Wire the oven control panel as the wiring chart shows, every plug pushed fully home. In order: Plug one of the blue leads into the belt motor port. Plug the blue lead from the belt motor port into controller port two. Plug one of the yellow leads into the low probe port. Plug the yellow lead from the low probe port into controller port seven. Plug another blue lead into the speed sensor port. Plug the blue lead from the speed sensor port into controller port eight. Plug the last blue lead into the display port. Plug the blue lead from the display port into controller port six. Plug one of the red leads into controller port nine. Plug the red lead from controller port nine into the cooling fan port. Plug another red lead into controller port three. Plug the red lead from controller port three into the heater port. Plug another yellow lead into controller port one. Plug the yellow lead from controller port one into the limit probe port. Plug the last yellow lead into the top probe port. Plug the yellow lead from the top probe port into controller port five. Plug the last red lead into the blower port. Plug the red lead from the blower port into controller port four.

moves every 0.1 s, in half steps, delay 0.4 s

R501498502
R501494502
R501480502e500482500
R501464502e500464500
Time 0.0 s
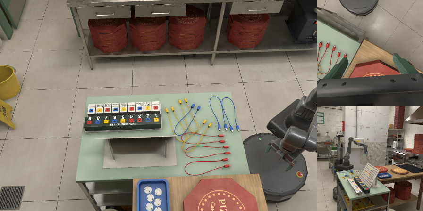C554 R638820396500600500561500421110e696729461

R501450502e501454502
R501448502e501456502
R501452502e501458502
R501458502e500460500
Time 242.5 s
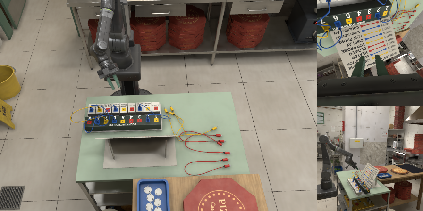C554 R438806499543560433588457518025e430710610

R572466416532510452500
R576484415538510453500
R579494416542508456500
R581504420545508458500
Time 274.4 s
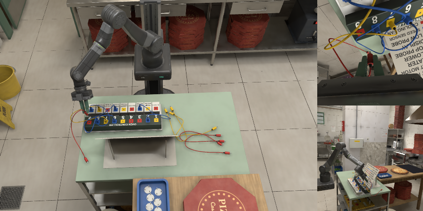C554 R390844480512580441598482495014e438733557

R502508503
hold
hold
hold
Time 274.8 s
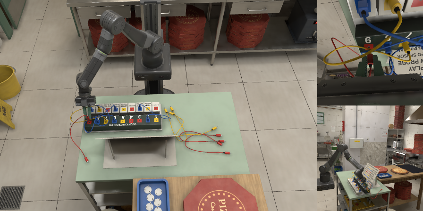C554 R389858482503583444600499504014e436737551

hold
R500498500
hold
hold
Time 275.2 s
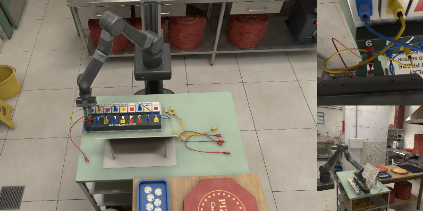C554 R390859482502583444600500505014e436738551

hold
R503498501
R502500496
R503504494
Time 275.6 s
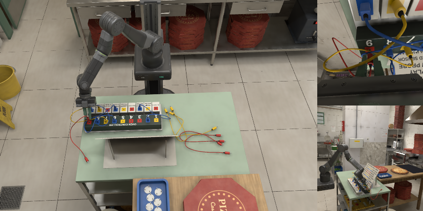C554 R389859481502583444600500505014e436738551

R502506496
R502506499
R501506502
R501506502
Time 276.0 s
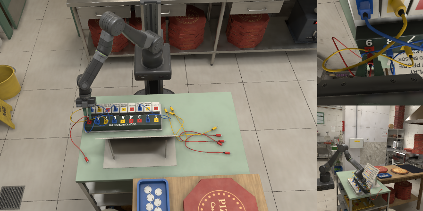C554 R389860481503583444600500505014e436738550

R501508502
R501510502
R501512502
R503516501
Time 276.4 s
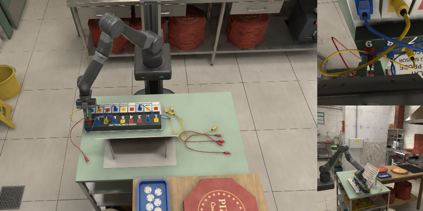C554 R389861480502583444600500505014e435739549

R503518501
R503522501
R503524501
R500500500500500500500
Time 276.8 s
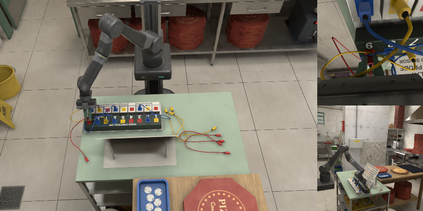C554 R389862480503583444600500505014e434740549

R503500501
R503500501503500501500
hold
hold
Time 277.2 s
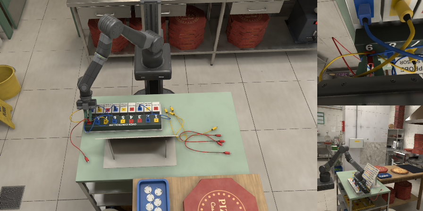C554 R389864480503582443600500505014e434741548

hold
R501500502502500499512
hold
hold
hold
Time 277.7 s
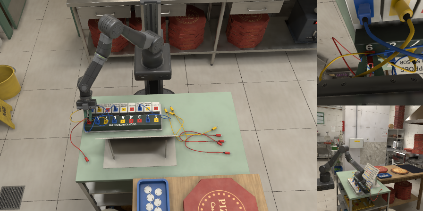C554 R389864480503582444600500505014e434741548

hold
R503498501501500502500
hold
hold
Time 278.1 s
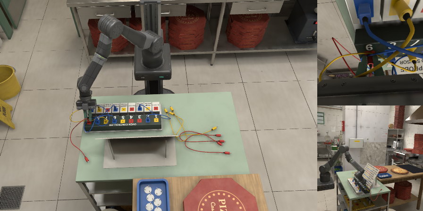C554 R389864480503583444600499505017e434741548

hold
hold
hold
hold
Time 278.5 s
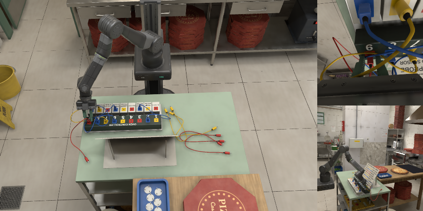C554 R389864480503583444600500505026e434741548

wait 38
R502498503
R501482511
R501462522
R502440531
R501426534
R499412531
R500406528
R501402522
